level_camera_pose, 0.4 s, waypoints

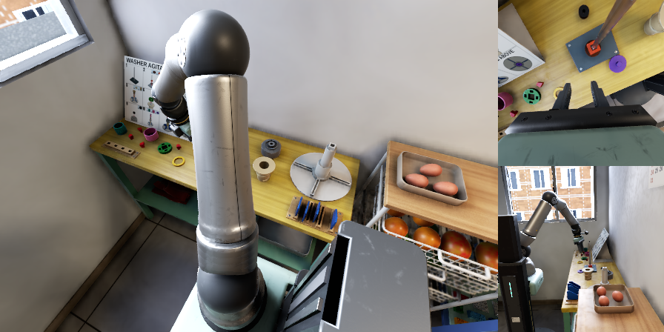R -197 572 586, 15 98 16, 71 0 -70, 38. Camera 711, 0 77 63, 100 0 0
R451643396515598516571500430038

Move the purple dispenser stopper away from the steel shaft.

R473650384503600504577500436038
